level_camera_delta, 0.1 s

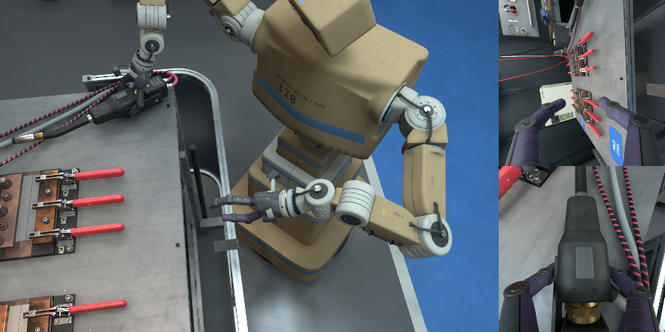R -362 1121 868, -44 85 -29, -53 2 85, 65, tips 0 -42 146, 0 39 147. L -49 950 426, -93 37 4, 37 93 -1, 50, tips 0 34 146, 0 -33 147. Camera 1163, 1 87 50, 100 -2 0

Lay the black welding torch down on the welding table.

R501504501501501501485t500537490i500446475 L500499500500500500499t500500500i500500500
